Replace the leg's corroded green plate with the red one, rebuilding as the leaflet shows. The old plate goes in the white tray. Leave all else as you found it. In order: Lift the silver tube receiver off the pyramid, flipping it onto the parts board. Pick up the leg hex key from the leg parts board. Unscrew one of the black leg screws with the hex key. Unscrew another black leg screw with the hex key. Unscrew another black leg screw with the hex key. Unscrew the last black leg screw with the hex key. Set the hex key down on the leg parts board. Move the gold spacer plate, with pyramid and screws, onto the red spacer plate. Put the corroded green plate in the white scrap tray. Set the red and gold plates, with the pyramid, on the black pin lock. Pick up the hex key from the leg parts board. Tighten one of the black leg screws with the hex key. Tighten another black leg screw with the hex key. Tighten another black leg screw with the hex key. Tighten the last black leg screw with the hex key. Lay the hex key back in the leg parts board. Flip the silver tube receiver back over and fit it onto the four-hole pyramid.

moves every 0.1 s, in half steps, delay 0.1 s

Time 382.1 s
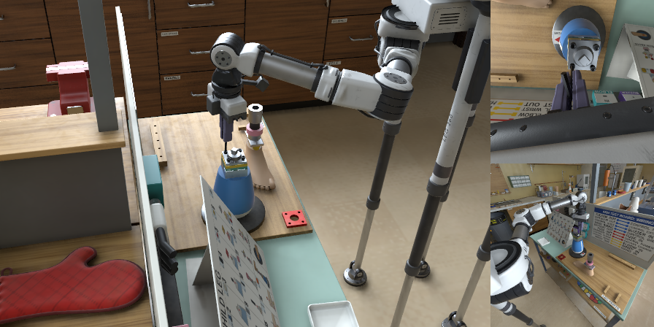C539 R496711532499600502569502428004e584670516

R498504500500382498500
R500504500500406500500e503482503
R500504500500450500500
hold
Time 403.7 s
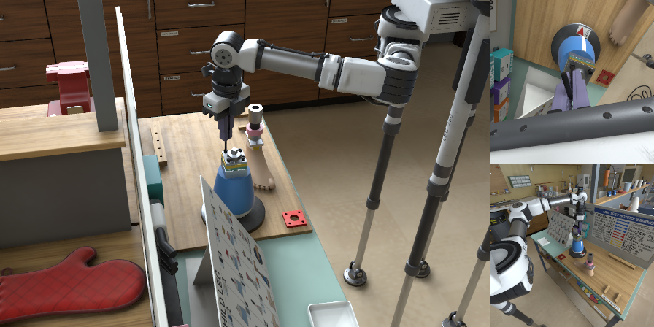C539 R496710532499600502551499586004e585660518

R500502500500372498500
R500502500500372498500
R500502498500372500500e500498500
R500502498500372498500
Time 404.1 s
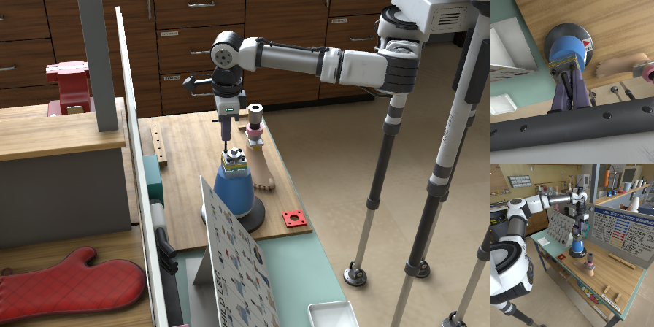C539 R495710532499600501466498594004e585656519

R500502498502372500500e501508496
R500502500502372500500
R500502500502372498500
R500502500500372498500e498502500
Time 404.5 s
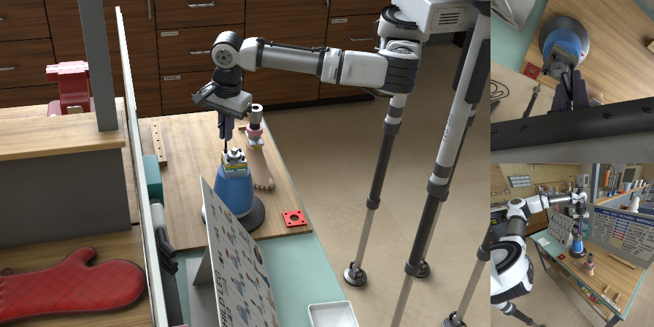C539 R496710532499600502403499523004e586656519

R500502500500372498500
R500502500500372500500
R500502500502372500500e500500500
R500500500502380500500
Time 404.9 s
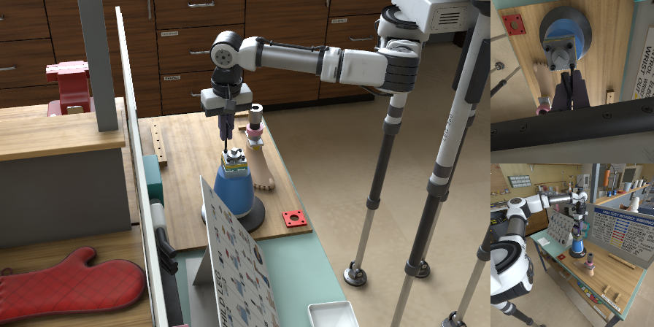C539 R496710532499600501420500439004e586656519

R500492500502422500500
R500484500500474500500
R498484500498542500500
R498494500498594500500e495518495
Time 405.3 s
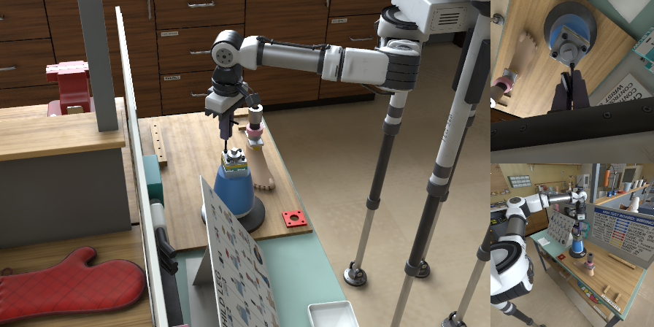C539 R496708532499600501443501418004e586655519

R500500500500620500500
R500500500500626500500e495526493
R500500500500626502500e497520495
R498500500498626502500e500508498
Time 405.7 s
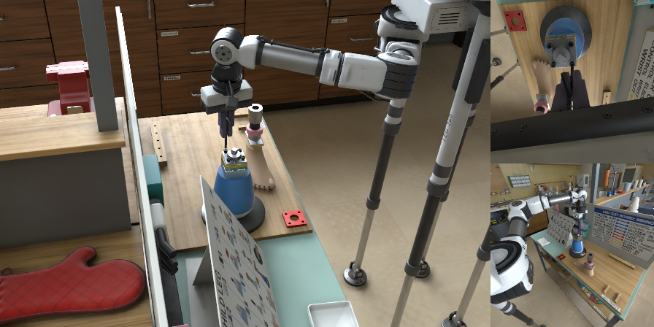C539 R495708532499600502400499496004e585660518

R500500500498626502500
R500500500498626500500e495518497
R500502500500626500500
R500500500500626500500e495518497
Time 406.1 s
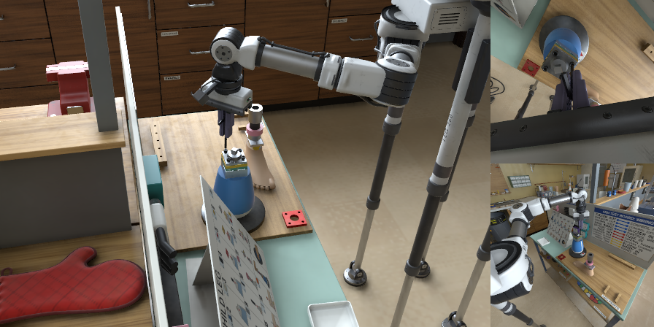C539 R495708532499600502432499574004e584664517

R500500500500626502500
R500500500498626502500e497516497
R500502500498626502500
R500500502498626500500e496512499
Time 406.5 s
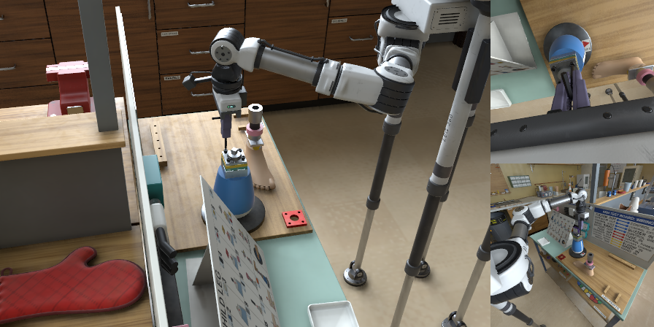C539 R495708532499600501513499599004e583668516

R500500502500626500500
R500498500500626502500e500498500
R500500500500626502500e506486501
R502500500498626502500
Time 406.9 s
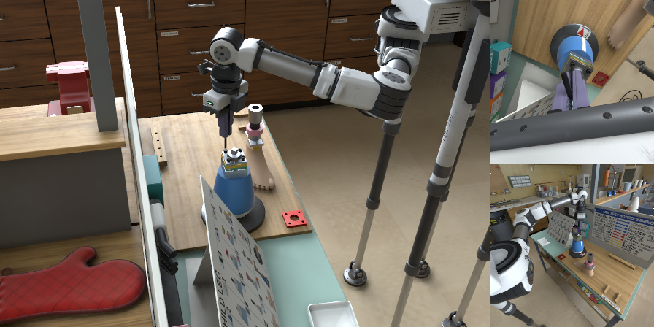C539 R495708532499600502584499554004e583668516

R500500500498626502500e496508499
R500500500500626502500e498512498
R500500500500626500500e506488501
R502500500500628500500e506488501
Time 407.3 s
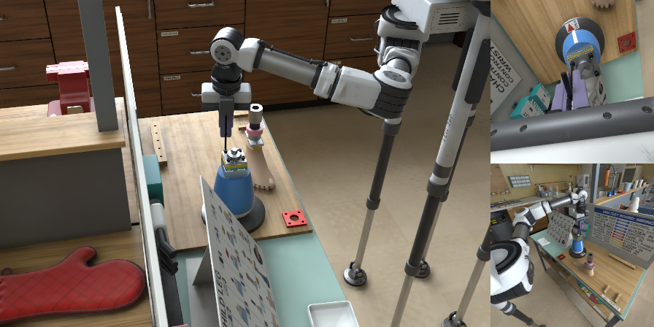C539 R495708532499600502598501481004e583669516

R500500500498628502500
R500504500500620502500e497518497
R500506500500584500500
R500506500500546500500
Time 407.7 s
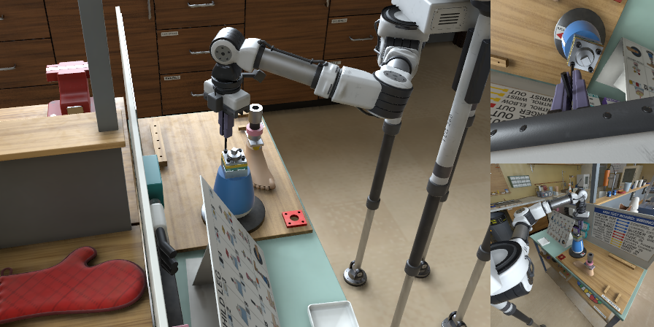C539 R496708532499600502552502414004e583670516

R500508500500518500500
R500512500
hold
R500506500
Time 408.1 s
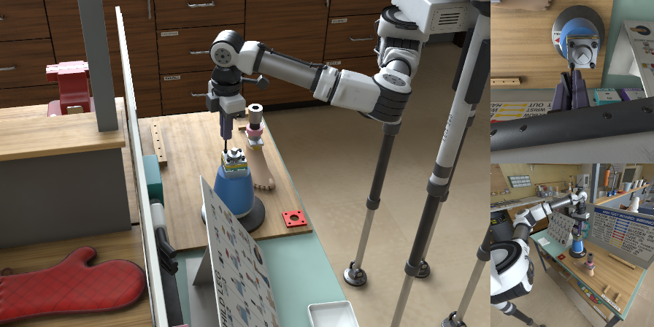C539 R496710532500600502540502409004e583671516

hold
hold
R500504500500452500500e502492500
R500504500500402500500e504484501
R500504500500374498500e508480502
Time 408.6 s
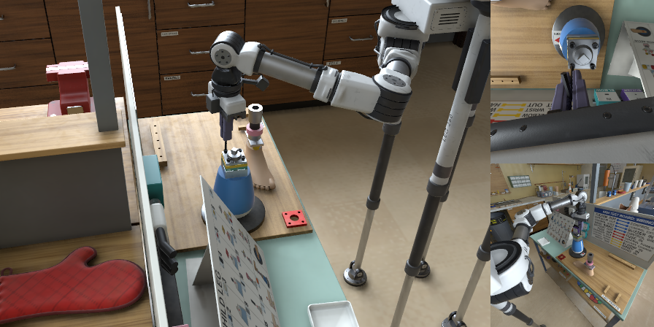C539 R496710532499600501557501418004e583670516

R498504500502370498500
R498504500502370498500e503482503
R498502500500370498500
R500502500500370498500e505480503
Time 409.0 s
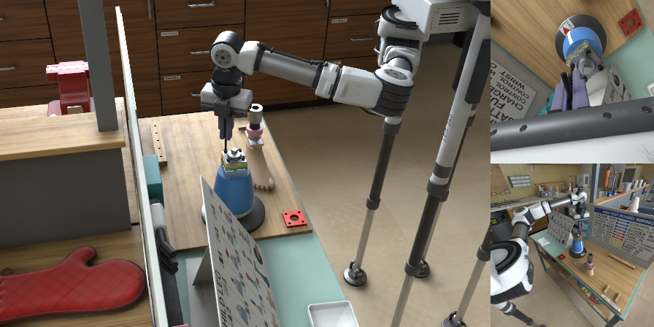C539 R496710532500600502600500503004e584666516

R500502500500370500500e505480503
R500502500500370500500e505474505
R500502500500372498500
R498502500502372498500e503474507
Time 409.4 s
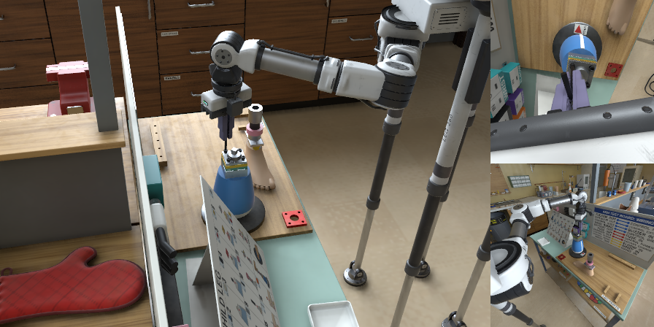C539 R496710532499600501569500573004e585662517

R500502498502372498500
R500502498500372500500e502470509
R500502500500372498500
R500502500500372498500
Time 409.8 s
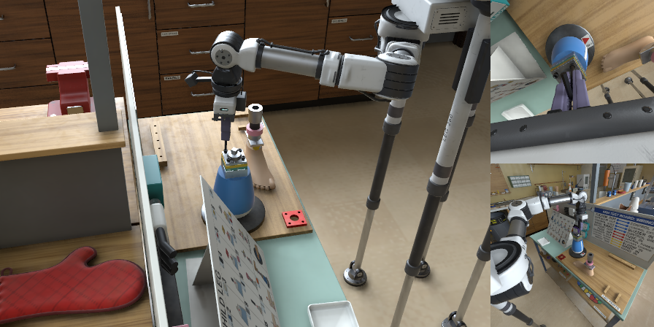C539 R495710532499600501488499599004e585657519

R500502500502372498500e500498500
R500502498502372500500
R500502500502372498500e500506498
R500502500500372498500
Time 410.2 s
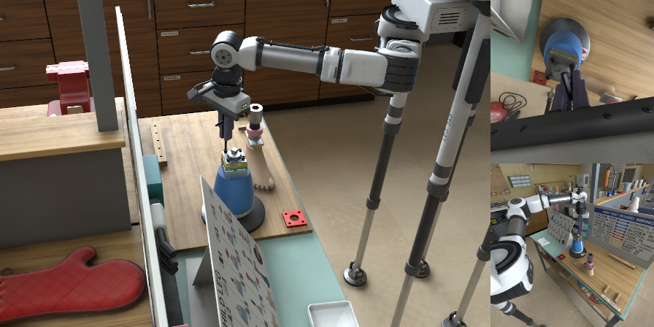C539 R496710532499600502410498544004e586656519

R500502500500372498500
R500502500500372500500e498506498
R500502500500372500500
R500502500502372498500e502492502
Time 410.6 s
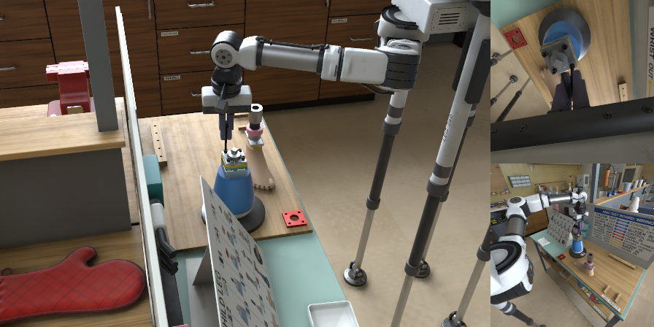C539 R496710532499600501409500459004e585656519

R500500500502380498500
R500492500500422500500
R500484500500474500500
R500484500500542502500e500498500
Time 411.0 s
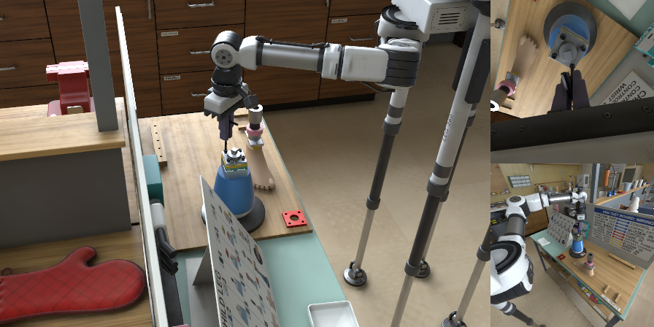C539 R496709532500600502445501417004e586653520

R500492500500594502500e497514495
R498500500498620500500e495526493
R498502500498624500500
R500500500498626500500e496528491
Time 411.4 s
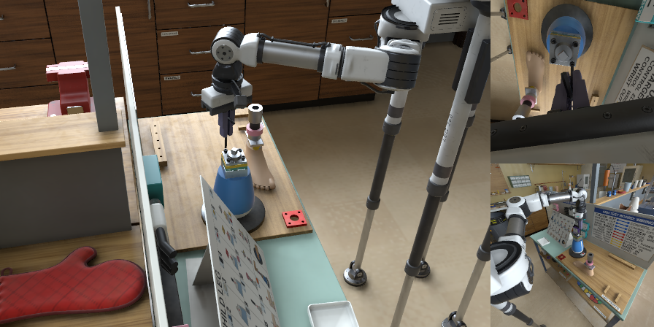C539 R496708532500600501407500464004e585657519

R500500500500626500500
R500500500500626502500e499514496
R500502500500626502500e498508498
R500500500498626502500
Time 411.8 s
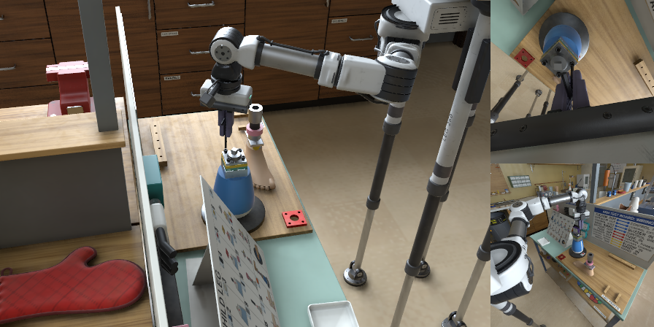C539 R495708532499600502418498557004e585661518

R500498500498626500500e495518497
R500500500498626500500
R500500500500626500500e497518497
R500502502500626502500
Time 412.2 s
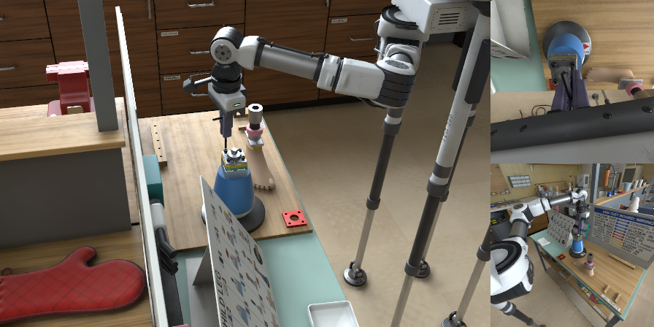C539 R495708532500600501491499600004e584665517

R500500500500626502500e495518497
R500500500498626502500
R500500500498626500500e494516499
R500502502498626500500e498508500
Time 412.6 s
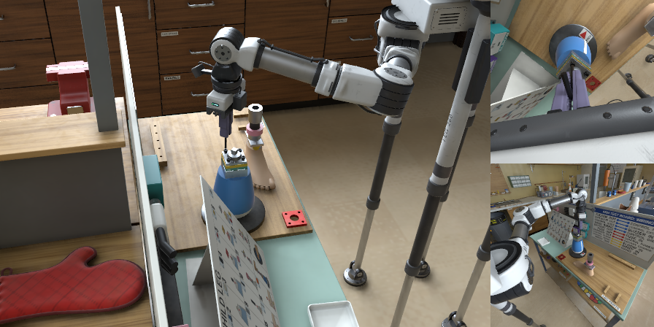C539 R496708532499600501562499578004e583669516

R500500500500628500500e502486502
R500500500500628502500e504488501
R500498500500626502500
R500500500500626502500e498516498
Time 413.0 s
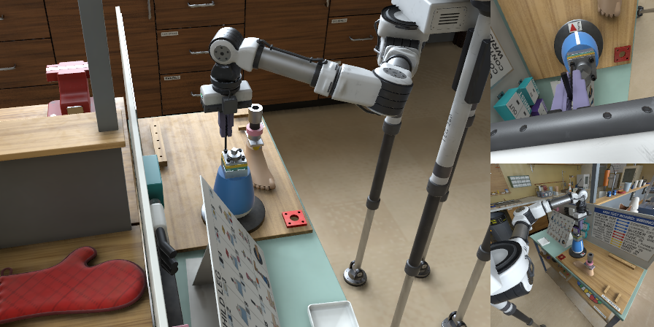C539 R495708532499600501600501502004e583668516

R500500500500626502500e500498500
R500502500500626502500e504486501
R502502500498620502500
R502506498498586500500e502506498
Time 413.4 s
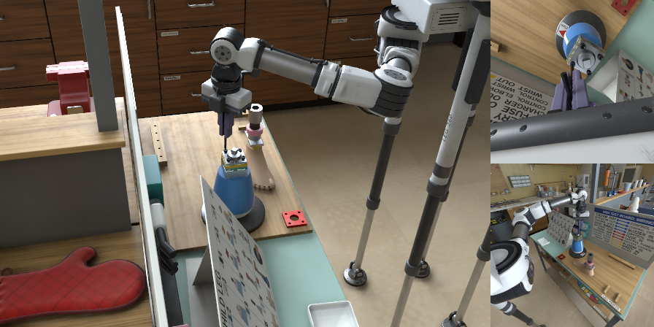C539 R495708532499600502567502425004e583668516

R500508498500546500500
R500508500500518500500
R500510500
R500508500
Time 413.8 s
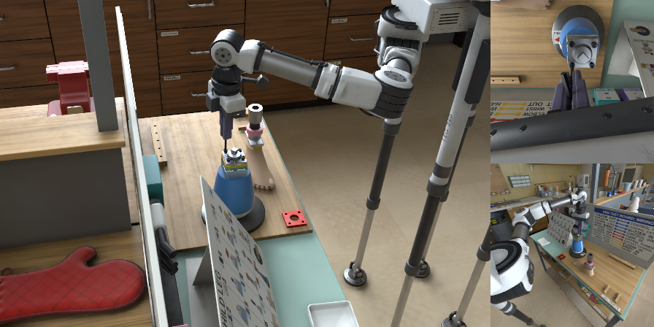C539 R496710532499600501540501408004e583669516

hold
hold
R500504500500454500500e502494500
R500504500500408498500
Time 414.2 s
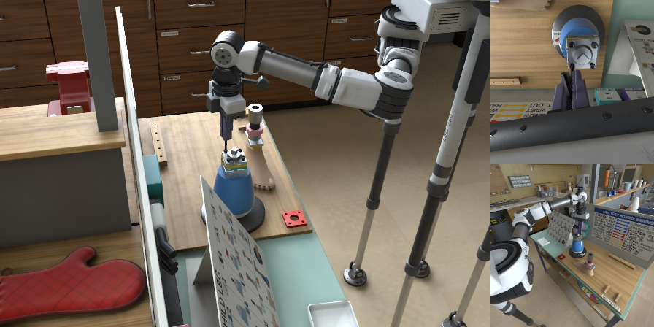C539 R496710532499600501541501409004e583669516

R500504500502382498500e502484502
R498504500502380498500
R500504500500380500500e505478503
R498502500500380498500
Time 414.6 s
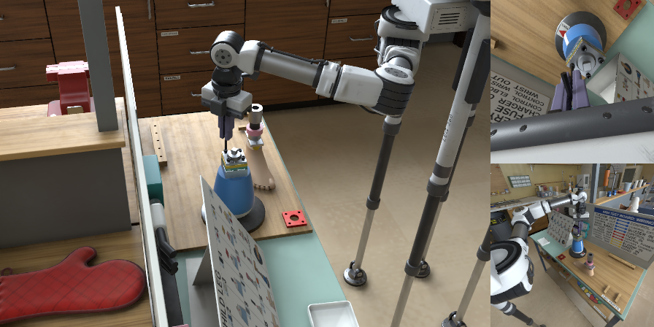C539 R496710532499600502597501474004e584666516

R498502500500380498500e503478505
R498502500500380498500
R500502500500382500500e505474505
R500502500500382500500
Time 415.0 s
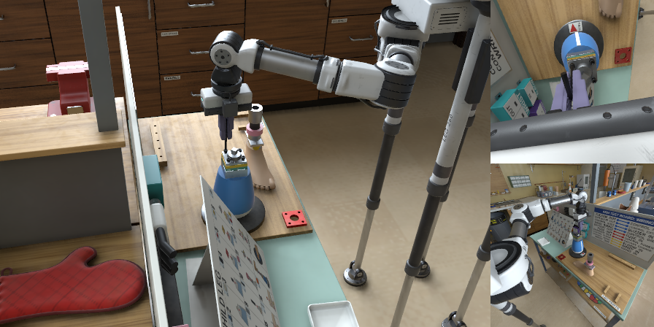C539 R495710532500600501585500553004e584662517

R500502500500382500500e505472507
R498502500500382498500
R498502498502382498500e502474509
R498502498502382498500
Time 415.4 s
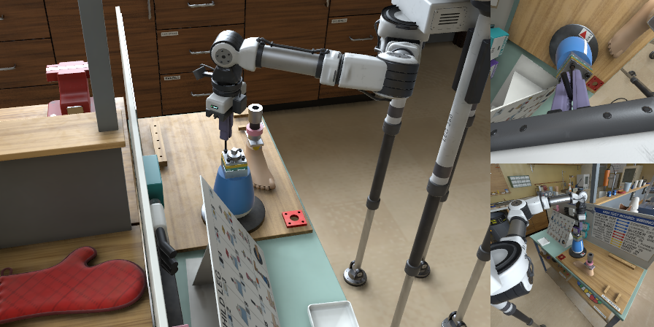C539 R495710532500600502519499598004e585657519

R500502498500380500500e502498500
R500502500500380498500
R500502500500382498500
R500502500500382498500e502502498
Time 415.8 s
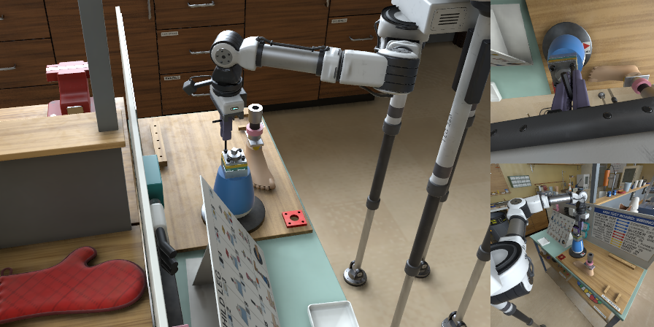C539 R495710532500600502441498581004e585656519

R500502500500382500500
R500502500502382500500e503506497
R500502498502382498500
R500502500502382498500
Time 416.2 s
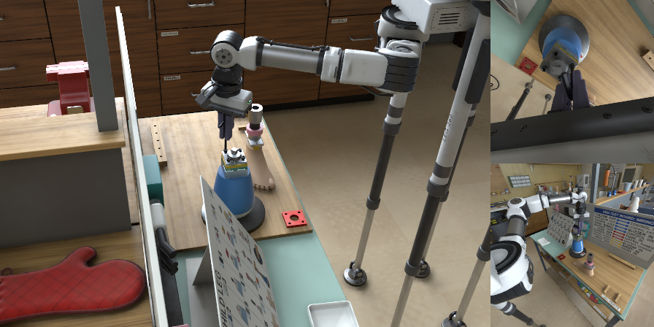C539 R496710532499600501403499523004e586656519

R500502500500382498500e500502500
R500502500500388500500e499510496
R500502500500426500500
R500502500500468500500
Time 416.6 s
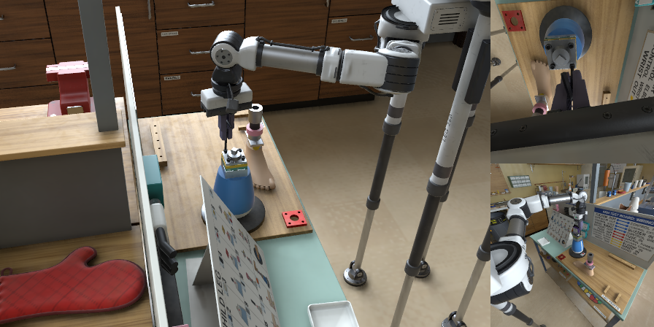C539 R496710532499600501417500445004e585657519

hold
hold
R500498500
R500492500500510500500
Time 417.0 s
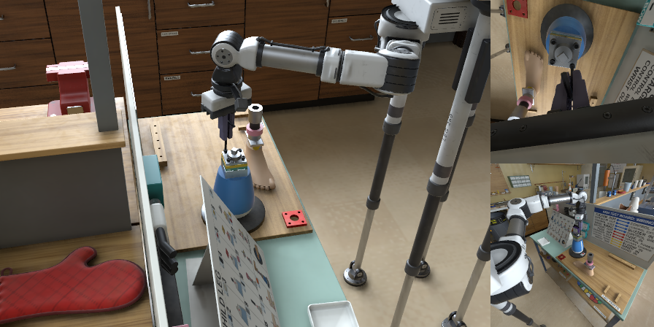C539 R496710532499600501418500442004e585657519

R500488500500550500500
R500488500500594500500e495516497
R502494500500620500500e497520495
R506498501498624502500
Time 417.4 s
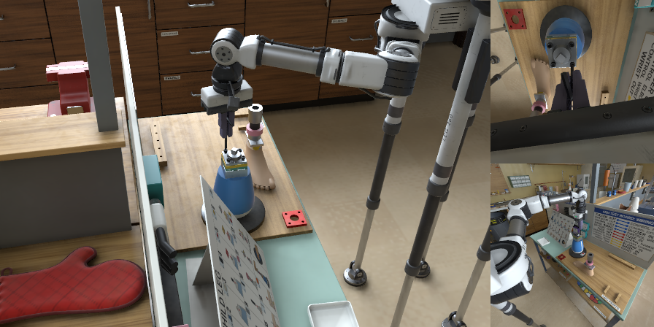C539 R496708532500600502400500492004e585659518

R514498503498626502500e508524490
R520500504500626500500e510522490
R523500505500626500500e517520489
R523502505500626500500e517524489
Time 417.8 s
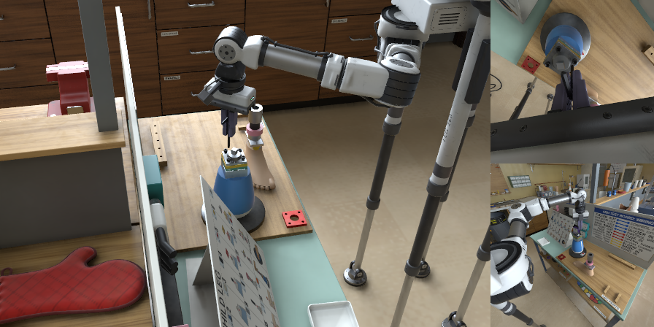C539 R499708533500600502422499563004e587664516

R523500507498626502500e517524489
R521500507500626500500e514524491
R518500504500626500500e510516494
R512500503500626500500e513494499
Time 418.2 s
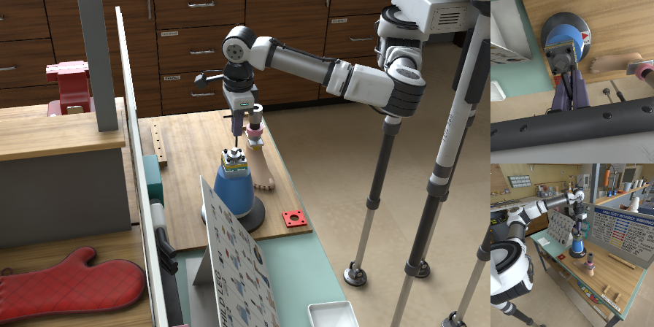C539 R503708534500600502508498600004e590668514

R506502501498626502500e508492500
R502502500498626502500
R500506500500626502500e501518496
R500506500500626502500e504492501
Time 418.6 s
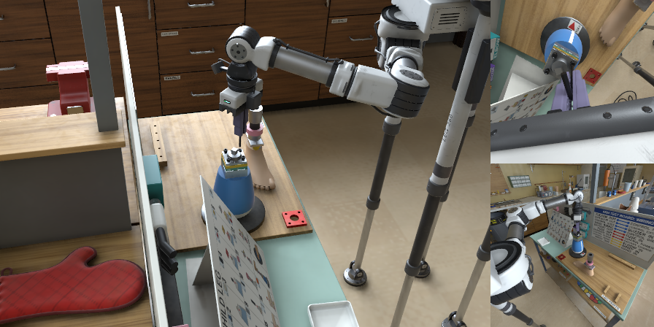C539 R504708534500600501575499566004e591669514

R500504500500626502500
R502504502498626502500e496508499
R500506502500626502500e497516497
R500504500498626500500e504490501
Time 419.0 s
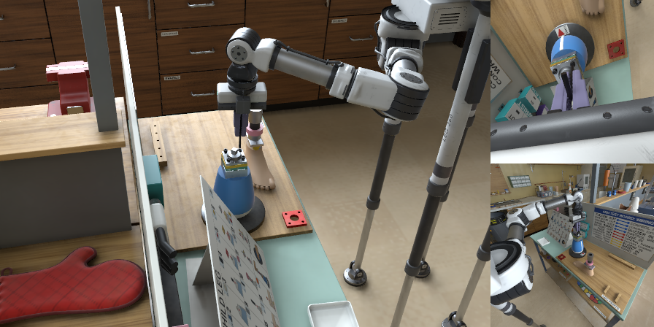C539 R504709534499600501599501486004e591670514

R502502498500626500500e504492501
R502502498500626502500
R500502500500626502500e497520497
R500500500500618502500
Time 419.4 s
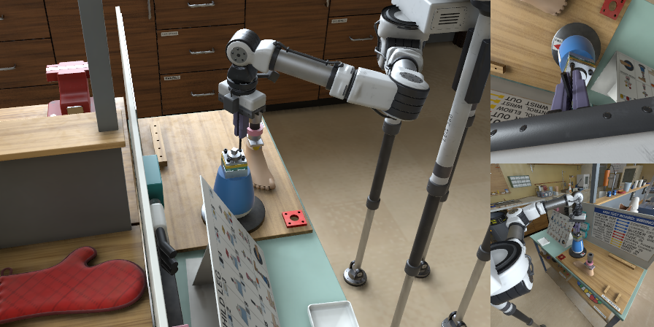C539 R505710534499600502543502410004e591671513

R500498500498578500500
R500500500500532500500
hold
hold
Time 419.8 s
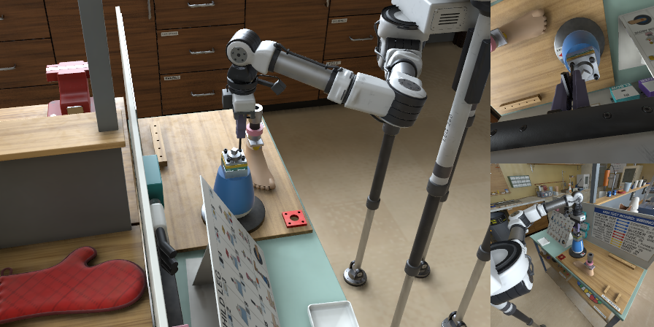C539 R504710534499600502510502401004e590673513

R500500500500500500500
R500502500
R500510500
R500512500500476500500e506496499
R500508500500434500500e504488501
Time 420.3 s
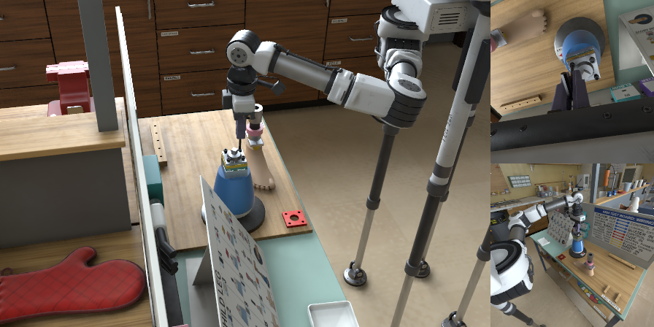C539 R505710534499600502511502401004e591672513

R500508500500400498500e506484501
R500504500500386498500e502484502
R500504500500382498500e503480503
R500504500500382498500
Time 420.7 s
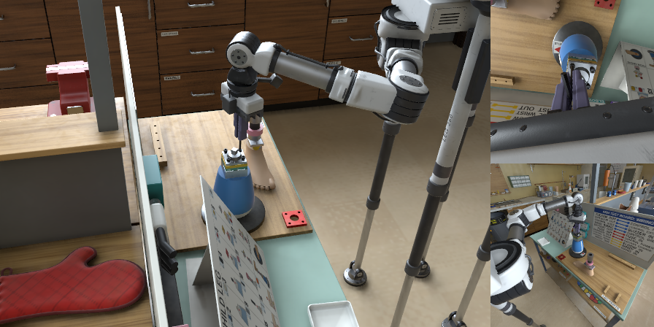C539 R504711534499600501570501429004e591669514

R500502500502408500500e503482503
R500504500500450500500
hold
hold
